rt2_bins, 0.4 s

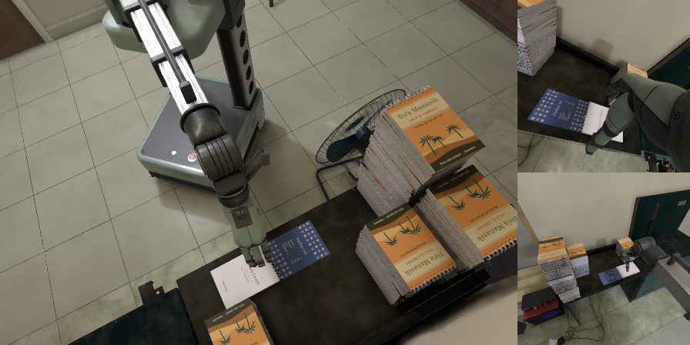R 627 577 151, -11 0 -99, 83 55 -9, 96, tips 15 -12 123, 21 106 124, 4 106 125, -13 107 122. Camera 831 727 902, -41 -23 -88, -31 94 -10

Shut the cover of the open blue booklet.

0 148 136 76 132 133 163 0 128 128 128 128 128 128 128 128 128 128 128 128
